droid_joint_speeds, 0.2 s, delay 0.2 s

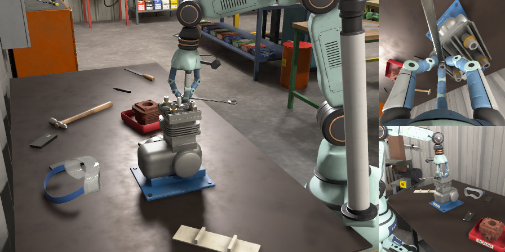R joints -14 0 96 -3 70 -44, 417 96 258, 8 1 -100, 51 86 5, 15, tips 0 -16 146, 14 8 146, -13 7 146. Torso joints 207. Base. Camera -22 1242 711, 32 -86 -41, -94 -34 0

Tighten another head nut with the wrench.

[0.00, 0.12, -0.19, 0.01, 0.24, -0.01, 1.00, 0.000, 0.000, 0.000, 0.000, 0.000, 0.000, 0.000, 0.000, 0.000, 0.000, 0.000, 0.000, 0.00]
